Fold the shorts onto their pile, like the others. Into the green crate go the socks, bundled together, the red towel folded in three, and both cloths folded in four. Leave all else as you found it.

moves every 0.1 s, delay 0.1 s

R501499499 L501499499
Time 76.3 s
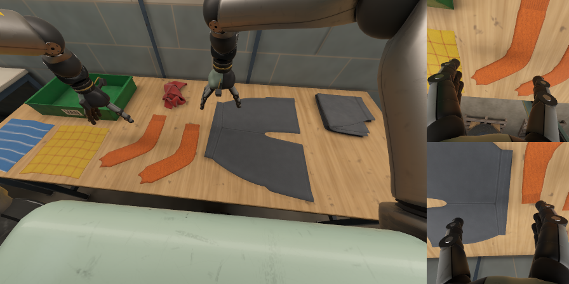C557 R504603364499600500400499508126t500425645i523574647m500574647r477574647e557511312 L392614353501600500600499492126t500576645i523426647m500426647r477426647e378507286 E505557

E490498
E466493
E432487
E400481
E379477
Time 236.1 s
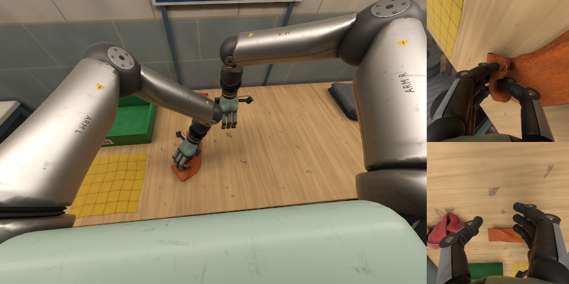C557 R512629365500600500511500401055t500463645i523536647m500535647r477536647e570529327 L462655320458582462561557555002t500507642i523494645m500487647r477494644e448542319 E495557

hold
hold
L499500499501500498500t500495498i500501499m500509497r500501500
L500500499503500496500t500499500i500498500m500506498r500498501
L500501500507500493500t500508502i500492501m500500499r500492502
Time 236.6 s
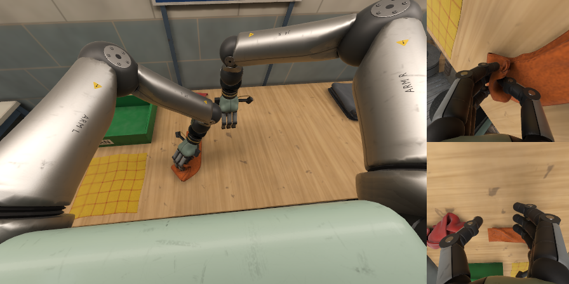C557 R512629365500600500511500401055t500463645i523536647m500535647r477536647e570529327 L462655319459583463562555556003t500507642i523494645m500487647r477494645e446542319 E495557

L501502501509500491500t500507502i500495501m500501499r500494501
L502501501509500490500t500510502i500492501m500497499r500492501
L503501501509500489500t500506502i500497501m500499500r500497501
L502501501509500490500t500506501i500495501m500496500r500495501
L503500501508500491500t500502500i500498500m500498500r500498500
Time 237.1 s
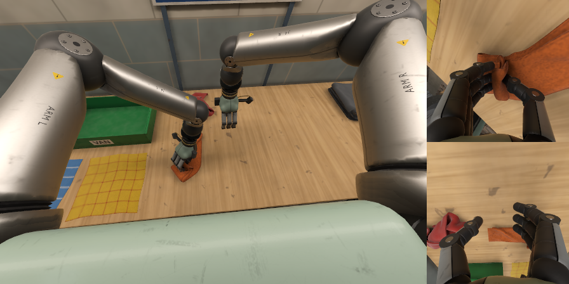C557 R512629365500600500511500401055t500463645i523536647m500535647r477536647e570529328 L463656321475594477569534563013t500516645i523485646m500485647r477485647e432538319 E495557

L503500502508500491500t500505500i500495500m500495500r500495500
L503501502508500491500t500501500i500499500m500499500r500499500
L505500503508500491500t500504500i500496500m500496500r500496500
L508500505508500491500t500501500i500499500m500499500r500499500
L513500510507500491500t500505500i500495500m500495500r500496500
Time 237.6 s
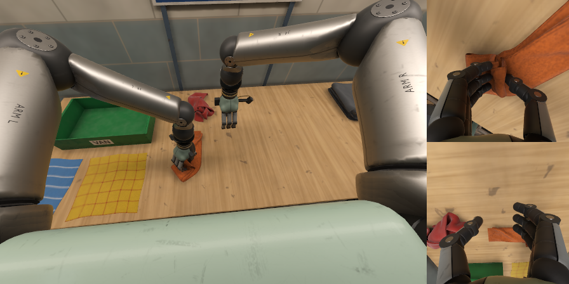C557 R512629365500600500511500401055t500463645i523536647m500535647r477536647e570529328 L466657323491599492573512567022t500521645i523481647m500481647r477481647e419536317 E495557

L516499514506501493500t500501500i500499500m500499500r500499500
L516494514504500496500t500504500i500496500m500496500r500496500
L513488510502500498500t500501500i500499500m500499500r500498500
L506481505501500499500t500505500i500496500m500496500r500496500
L499477498t500507500i500493500m500493500r500493500
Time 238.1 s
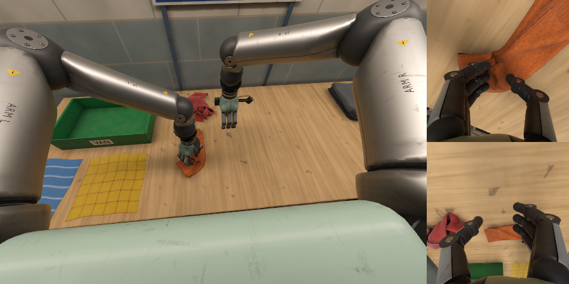C557 R512629365500600500511500401055t500463645i523536647m500535647r477536647e570529327 L474653330500600500574500567029t500524645i523477647m500477647r477477647e417535316 E495557

L492477492t500510500i500490500m500490500r500491500
L487480487e486484491
L484486484e482486490
L482491482
L481494482
